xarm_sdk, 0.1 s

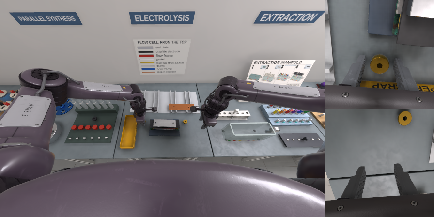R 394 -231 970, 0 0 -100, 100 0 0, 46. L 457 134 867, 0 1 -100, -100 0 0, 46. Base. Head 0 57. Camera 126 -1 1549, 54 0 -84, 0 -100 0
right.set_servo_cartesian([393.9, -230.5, 969.7, 179.9, -0.2, 90.2])
right.set_gripper_position(354)
left.set_servo_cartesian([457.1, 133.6, 867.2, -180.0, 0.3, -90.0])
left.set_gripper_position(353)
base.move(0.0, 0.0, 0.0)
head.move(0.1, 57.3)

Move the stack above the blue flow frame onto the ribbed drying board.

right.set_servo_cartesian([394.0, -230.5, 969.7, 179.9, -0.3, 90.2])
left.set_servo_cartesian([457.4, 132.8, 885.8, -179.9, 0.2, -89.9])
base.move(0.0, 0.1, 0.0)
head.move(0.1, 57.1)
